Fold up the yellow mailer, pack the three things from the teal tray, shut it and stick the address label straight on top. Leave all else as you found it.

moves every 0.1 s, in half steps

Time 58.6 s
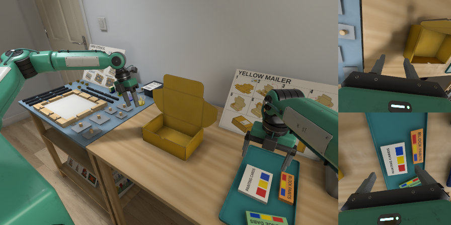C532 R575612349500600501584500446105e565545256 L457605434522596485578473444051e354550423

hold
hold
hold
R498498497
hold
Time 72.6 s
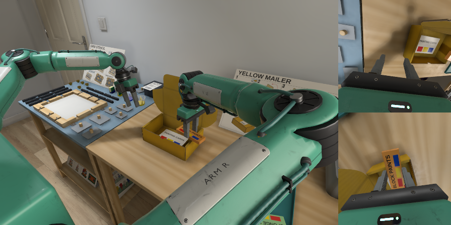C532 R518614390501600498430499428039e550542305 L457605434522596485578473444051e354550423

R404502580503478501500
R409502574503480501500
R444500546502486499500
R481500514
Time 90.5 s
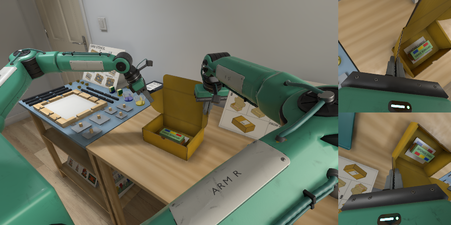C532 R536596399498597524400499497002e554537294 L480600435547587513528499404002e361550424

R472498503499586498500 L517498459499414503500
R471498506499586498500 L522498463498414501500e578444483
R473496509502582499500 L525498468498420501500e591448477
R476498507505572497500e457464533 L524500471503430498500
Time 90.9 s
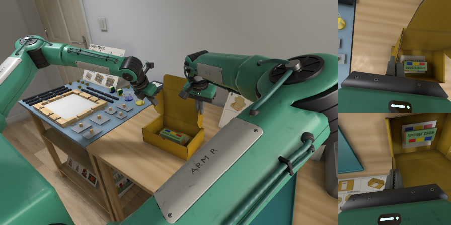C532 R531597401513597520418499557002e546528299 L485600428530588538579500438002e375538420

R478504495519542489500 L508508474514458489500
R478512479530514477500 L492518475527486479500
R475520466541498468500 L480528475541502470500
R474528462545496463500 L479536473546504467500
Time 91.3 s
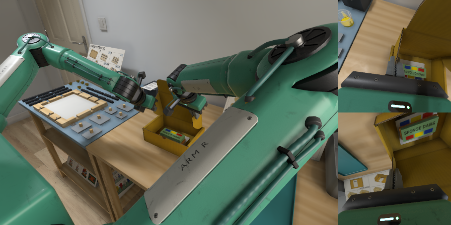C532 R526600396532585542424497565002e543519295 L483605423540569561585498447002e379535419

R475538464547496462500 L483542475547504466500
R480540470545496463500e500512516 L486542481547504466500e529556517
R484538477539494464500e524554528 L489540486543506471500e535558516
R488532484532494471500e538578528 L491532489538508477500e531554512
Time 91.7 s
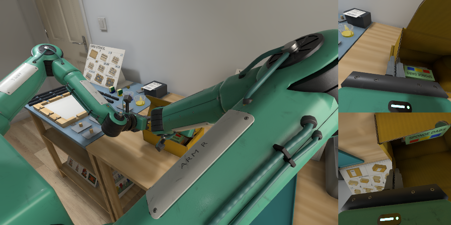C532 R522608389549557566421498561002e544521295 L480613420553534577583499444002e384546422

R493518493519496481500e529558520 L495518491522506486500
hold
hold
L500498496499504498500
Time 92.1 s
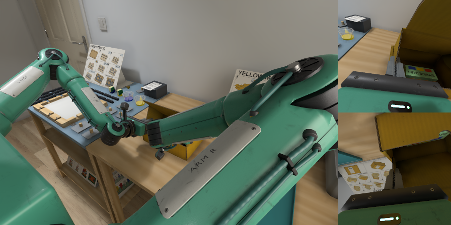C532 R521610388550551570420498559002e547528297 L479615419555527579582499443002e387550423

R501498502
hold
R502498503500502500540 L502498496
R502498503499502498540
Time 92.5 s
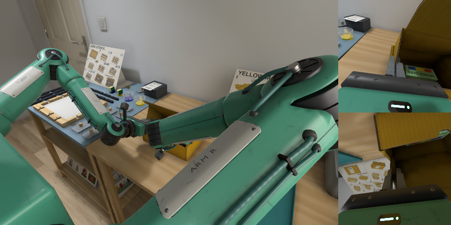C532 R521610389551550570420498560021e547528297 L480615419556527578581499442002e386550423

R504498502499500498540
R502498499500500500532
hold
hold
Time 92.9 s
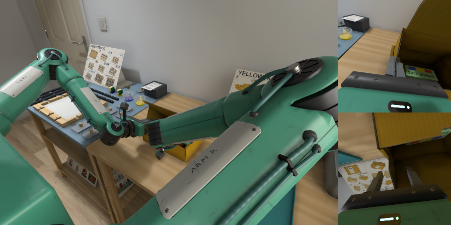C532 R521610389551551570420498560064e547528297 L480615419557527578581499441002e386550423

R498496497499500498500
R490488483497496495500e508504490
R485478467496492493500e518508472
R491472451493490493500e521496454
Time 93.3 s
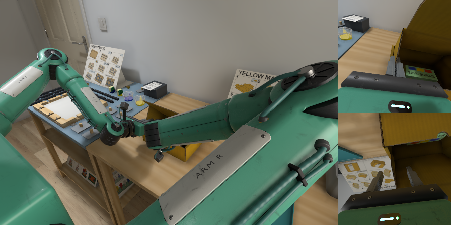C532 R519607384550551571417502556064e549529294 L480615419557527578581499441002e386550423

R502472445488484488500e513478441
R509480464471466476500e499456437
R512490488452446464500e479438447
R511494498443438460500e459422460
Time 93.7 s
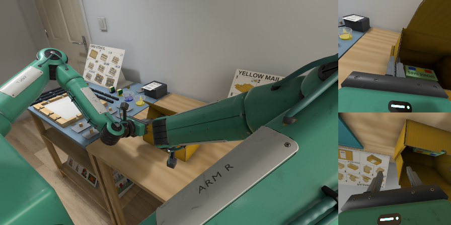C532 R521604378539560570408531525064e549520282 L480615419556527578581499442002e386550423

R511492498441436461500e440416475
R511492495445442463500e429418492
R511492495451448466500e424426506
R511492495454450467500e441450510
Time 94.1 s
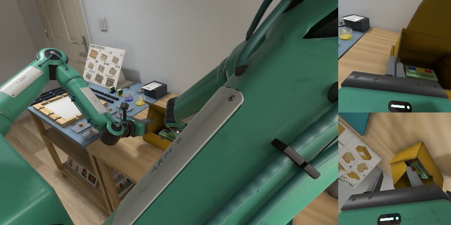C532 R524603377530576558421554471064e535503278 L480615419557527578581499441002e386550423

R511490495455450469500e472480508
R513492494453450470500e518516503
R515490493448446469500e556550503
R515486493443444469500e570572511
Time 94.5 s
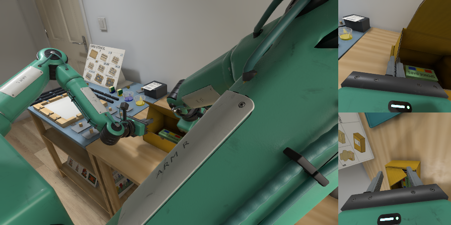C532 R527601377530587540454550426064e536504279 L480615419556527578581499442002e386550423

R511466495438446472500e561574526
R507442500432452481500e528552546
R488418512445482506500
R461402528468524531500
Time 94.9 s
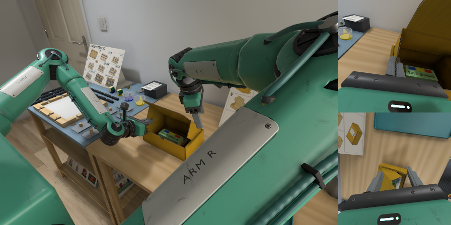C532 R527587379526596508475515404064e543514286 L480615419556527578581499442002e386550423

R440418555486546539500
R430458585495544534500e454514596
R425496604498536524500e446524611
R426516609500528519500e443534610
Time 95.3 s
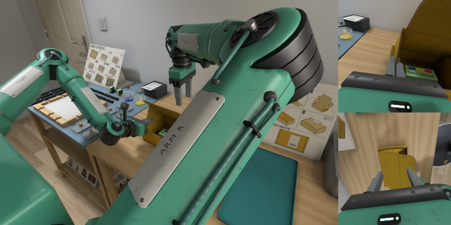C532 R512580397504600499445501416064e533516304 L480615419556527578581499442002e386550423

R444518581502518511500
R475510536
hold
hold
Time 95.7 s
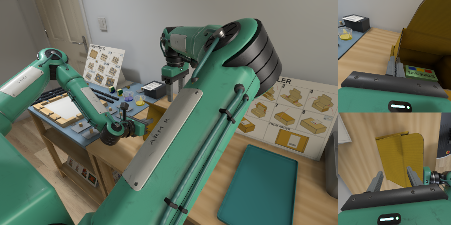C532 R507581405500600499441499419064e527519315 L480615419556527578581499442002e386550423

hold
hold
R471514492500502500500
R447530483
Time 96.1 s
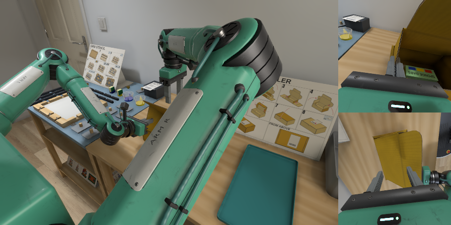C532 R503584404500600499440499420064e527519315 L480615419556527578581499442002e386550423

R451534478503502498500
R474530476507500496500
R485534479507500496500
R490542483505500497500
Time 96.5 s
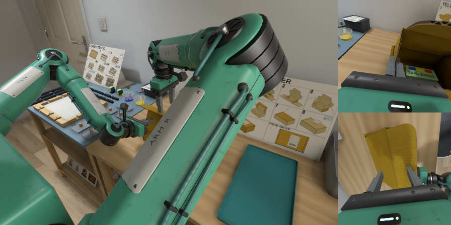C532 R497591400503600503440505420064e528518313 L479615419557526578581499442002e386551423

R496546490505500497500
R501546497505500497500
R506542506e499514514
R512540512
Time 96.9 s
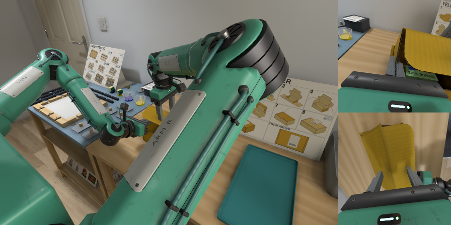C532 R498599400504600506440507420064e529520313 L479615419557527578581499442002e386551423

R514534515497500502500
R515530517491500505500
R515526517486500508500
R513522513484498512500
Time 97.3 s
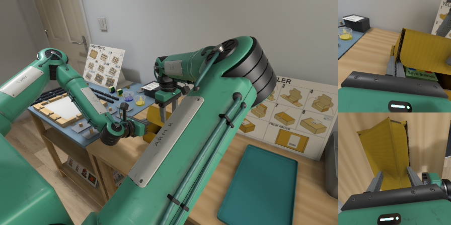C532 R500605404499600497440497420064e529526318 L480615419557527578581499442002e386550423

R510514508489498509500
hold
hold
hold
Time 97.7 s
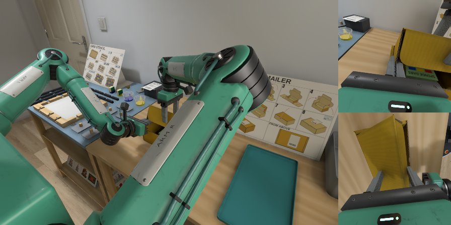C532 R501606405496600494441492420064e529530321 L480615419556527578581499442002e386550423

hold
R500500500500500500500 L500498496500500500528
L498496492
R500500500500500500500 L487492475500502500500
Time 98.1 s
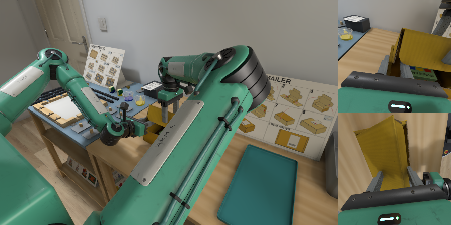C532 R501606405496600493441492420065e529530321 L479615418556527578581499442030e386550423

L473486460501506502500e492490498
L456478454502506503500e480480498
R499502498 L441470461505508509500e458478500
R498506497504500495500 L432460488519520535500e398482506
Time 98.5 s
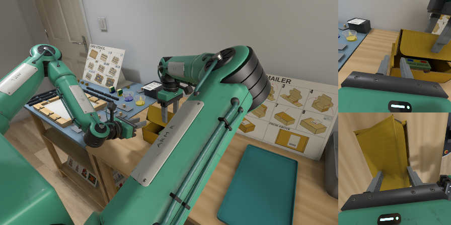C532 R501606405496600494441492420065e529530321 L469610409559529575577507436030e381546422

R497510495509500492500 L431454521535534561500e341494504
R496514493513500490500 L438456556539542572500e317494488
R495516491514500489500 L452464583538542570500e340474469
R495522491519500486500 L473480606535536561500e382494472
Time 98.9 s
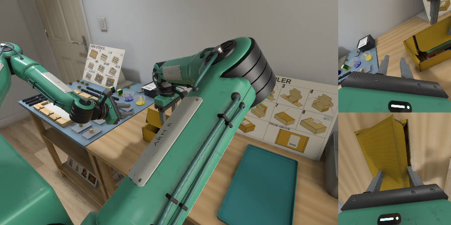C532 R500609403504600504440506420065e529526318 L457601423563540567540557428030e347543420

R496526490525500483500 L490494618529528551500e422532487
R496528490525500483500 L498502628525524545500e450548498
R498526492523500484500 L501504628523522542500e476536503
R498522492518500487500 L503504627522522540500e498514504
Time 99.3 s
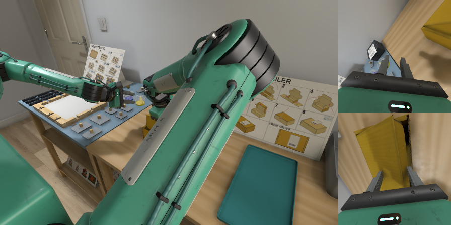C532 R498615402517596522442528423065e527520315 L456602451559549564505577436030e334550418

R499518494514500489500e492496502 L506504628521522539500e516506507
L505506626520520537500e530502510
R500504496 L505508626519518535500e539502514
L506508628517516527500e547504516
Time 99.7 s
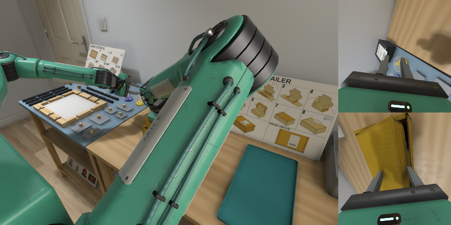C532 R498616402521594526444533425065e526519315 L457604479555556562475582449030e339550419

L506510628514512522500e555508518
L503512624510508517500e563510518
L505512616507506512500e562528521
R501500497500500500500 L504508572e542528514
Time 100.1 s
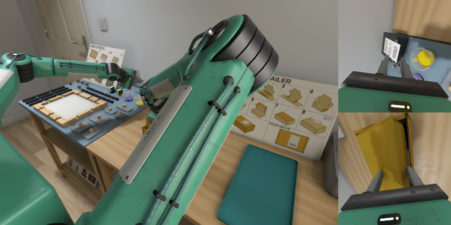C532 R498616401521594526444533425065e526518315 L458606505553558562463582455030e350553423

L502504522e521516508
hold
hold
hold
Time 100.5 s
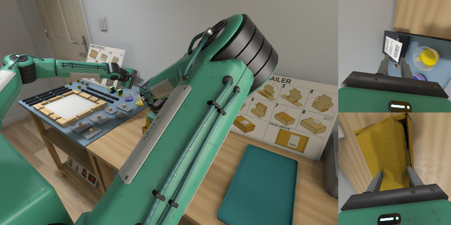C532 R498616401521594527444534425065e526518315 L458606506553558562463582456030e351555424

hold
L503500493
hold
hold
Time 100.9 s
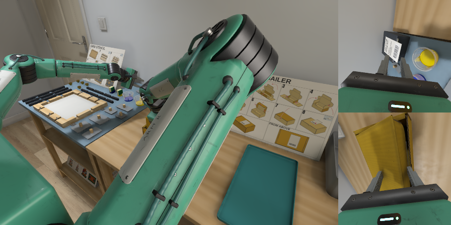C532 R498616401521594527444534425065e526518315 L458607506553558562463582456030e351555424

hold
R499502494489500509505 L501498497501500502525
R496506493477500516500
R495512491471500522500
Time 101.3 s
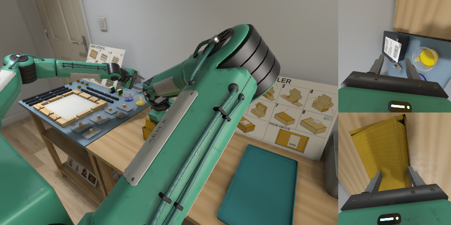C532 R498617401514598517442522422070e528522316 L458607506553558563463582456055e352555424

R495514491468500524500
R495514491470500523500 L501498497
R496514493475500520500
R497514495482500513500
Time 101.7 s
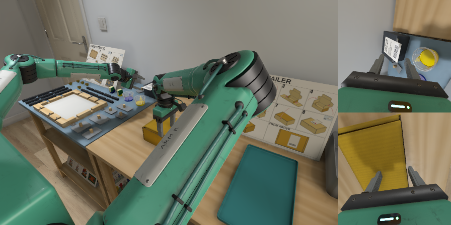C532 R497619400498600497440497420070e532532320 L458607506552558563463582456055e352555424

R499514494491500508500
R500508496495500503500
R500500496 L503500501
R500482496 L511514519500498500500
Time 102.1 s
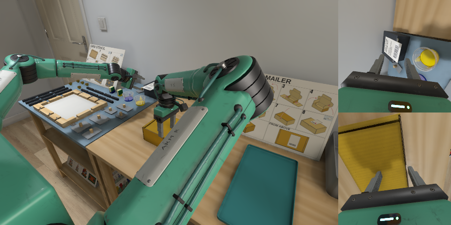C532 R497620400497600494440493420070e532534321 L459607507552558563463582456055e352555424

R507462496 L521528539
R546454507503500498500 L529532543
R587456512507500496500e519494477 L529530536
R612464507507500496500e527498472 L527526528
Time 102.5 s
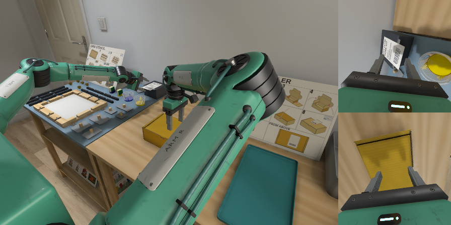C532 R509611402498600497440496420070e534532317 L464615516552558563463581455055e362560426

R617470499507500496500e531504470 L520518521
R614480484 L511508510
R604490474
R565496479
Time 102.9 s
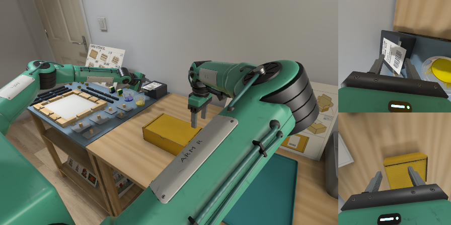C532 R532608399500600499440499420070e542533309 L467617519552558563463582455055e367562426

R522498489
hold
hold
hold
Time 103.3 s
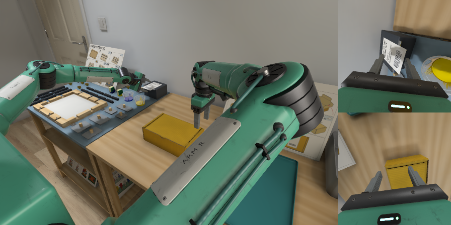C532 R533608398500600499440499420070e543533308 L467617519552558563463582455055e367562426

hold
hold
L498496497
hold
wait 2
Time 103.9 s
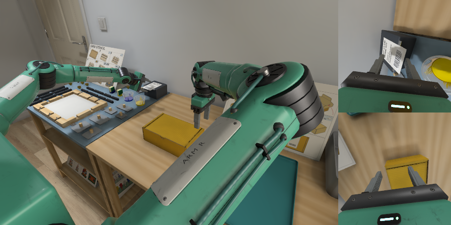C532 R533608398500600499440499420070e543533308 L466617519552558563463582455055e367562426

R501498497502500499460 L500496496500500500460
R501498497502500499460 L500496496500500500460
R501498497500500500462 L501496497500500500460
L501498497500500500470
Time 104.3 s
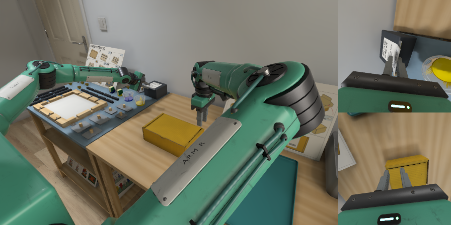C532 R533608398500600499440500420029e543533308 L466616519552558563463582455002e367562426

hold
hold
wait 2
L500488496
L500474496
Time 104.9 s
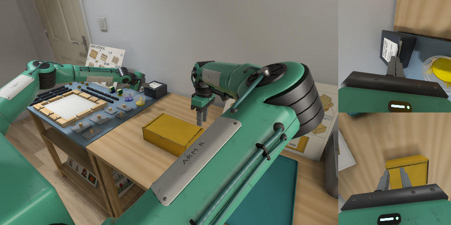C532 R533608398500600499440500420029e543533308 L466616519552558563463582456000e367562426

L496450493
L492432486e491472496
L488418484e484462493
L488420472e479462492
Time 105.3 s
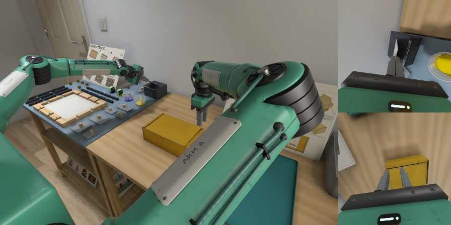C532 R533608398500600499440500420029e543533308 L465603517552558563463582455000e363556425

L495434438
L505452401
L517470379500498500500
L527486376e485474491
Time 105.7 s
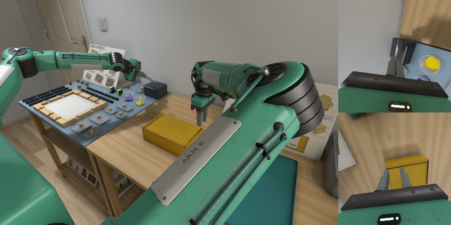C532 R533608398500600499440500420029e543533308 L465593499552558563464582455000e354547422

L534498376e499480494
L537502377e510486496
L537504377500498500500e521488499
L539502375e531486500
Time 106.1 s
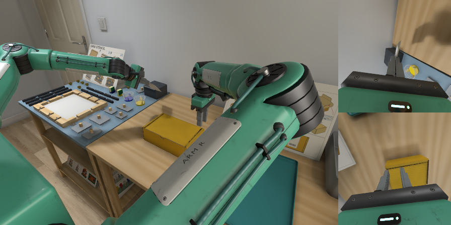C532 R533608398500600499440499420029e543533308 L473593473551558564464582455000e354543421

L543502378e542486500
L546504380e556486499
L550506383e567486499
L553506383500498500500e578486497
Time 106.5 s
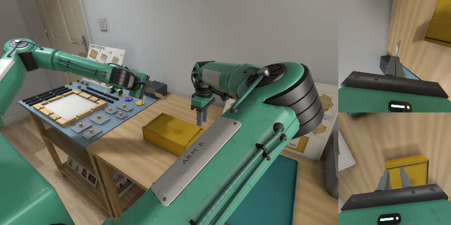C532 R533608398500600499440499420029e543533308 L482594447551557564464582455000e365540421

L554508385e587486493
L554508385e591486489
L555506387e597488483
L555506387498498501500e601492478
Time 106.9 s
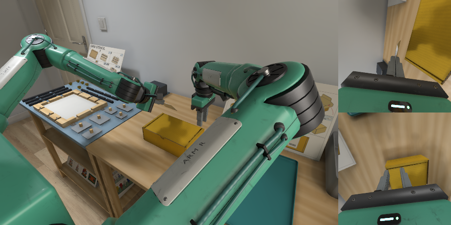C532 R533608398500600499440500420029e543533308 L494596423550557565465582455000e384536418

L555506387e604494471
L550506394e598496468
L530504435e562500479
L510500478
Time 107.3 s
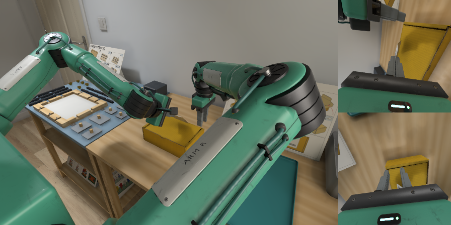C532 R534608398500600499440500420029e543533308 L505598402549558565465581454000e403534412

hold
L497498502
hold
hold
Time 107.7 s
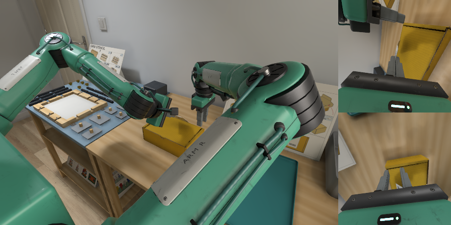C532 R533608398500600499440500420029e543533308 L505598402549558565465581454000e403535412

L497498499
L497498502
hold
hold
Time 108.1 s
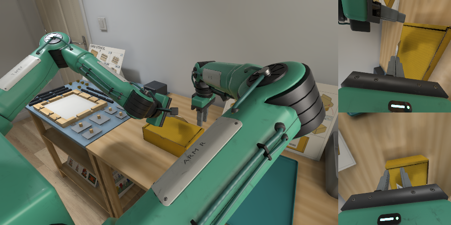C532 R533608398500600499440500420029e543533308 L505598403549558565465581454000e403535412

hold
L498514504
L496530509500498500500
L490534499
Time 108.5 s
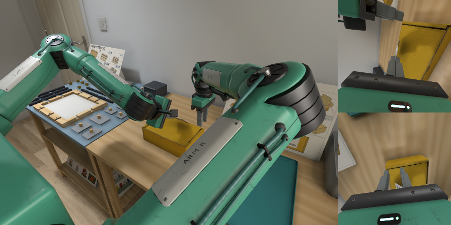C532 R533608398500600499440500420029e543533308 L504601404549558565465581454000e403537413

R492500502 L485532483
R459504518 L485530479
R426512536 L487532482
R407522547e451512563 L487534487e512516500
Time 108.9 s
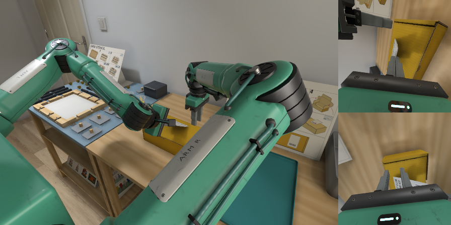C532 R526610402500600499440499420029e540534313 L502608400549558565465581454000e405541414

R407528547e449514562 L489534490
R427534533 L494530490
R450536519 L496528493
R476536507 L499516494
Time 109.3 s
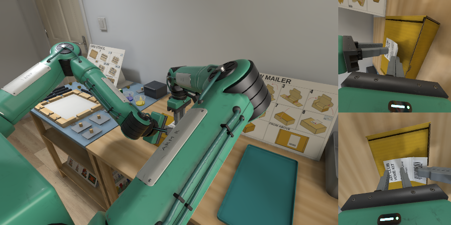C532 R510617410500600499440499420029e531537323 L500615399549558565465581454000e407544414

R491532501 L499504498
R498518497 L499498498
hold
R499508498500498500500
